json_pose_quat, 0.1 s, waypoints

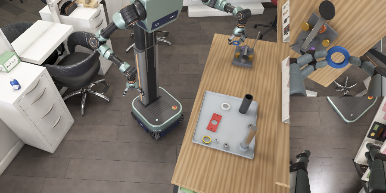R 156 -337 817, 0 0 -100, 64 77 0, 126, tips 0 -75 146, 12 74 147, -12 74 147. L 410 459 1030, 1 0 -100, -36 -93 0, 43, tips 0 31 130, 12 -29 131, -12 -29 131. Base. Camera 1142 -895 2129, -54 36 -77, 61 79 -6
{"right": {"position": [0.156, -0.337, 0.817], "rotation": [0.002, 0.341, 0.940, -0.002], "gripper": 0.126, "thumb": [0.000, -0.075, 0.146], "index": [0.012, 0.074, 0.147], "middle": [-0.012, 0.074, 0.147]}, "left": {"position": [0.410, 0.459, 1.030], "rotation": [0.001, -0.983, 0.185, -0.005], "gripper": 0.043, "thumb": [0.000, 0.031, 0.130], "index": [0.012, -0.029, 0.131], "middle": [-0.012, -0.029, 0.131]}, "base": [0.000, 0.000, 0.000]}

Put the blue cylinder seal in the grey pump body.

{"right": {"position": [0.160, -0.338, 0.816], "rotation": [0.000, 0.341, 0.940, -0.001]}, "left": {"position": [0.414, 0.457, 1.029], "rotation": [0.005, -0.983, 0.185, -0.001], "gripper": 0.029, "thumb": [0.000, 0.023, 0.127], "index": [0.012, -0.024, 0.129], "middle": [-0.012, -0.022, 0.128]}}
